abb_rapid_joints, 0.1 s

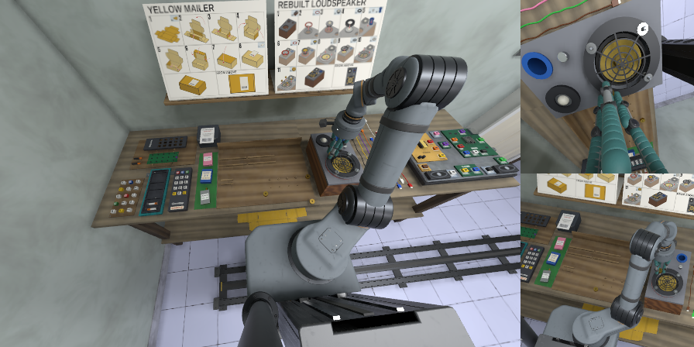R joints 55 -41 22 113 -14 53 38, 467 -212 989, -1 0 -100, -91 -41 1, 22. Torso joints 793. Base. Camera 8 161 1612, 52 -5 -85, -10 -100 0
MoveAbsJ [55.4,-40.9,21.9,112.9,-14.2,53.1,37.6], vmax, fine, tool0;
g_MoveTo 22.4;
Set_torso [793.3];
Set_base [0.0,0.0,0.0];

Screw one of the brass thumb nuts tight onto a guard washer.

MoveAbsJ [54.1,-39.2,21.5,113.5,-14.0,52.8,48.3], vmax, fine, tool0;
g_MoveTo 12.9;
Set_base [0.0,-0.1,0.0];
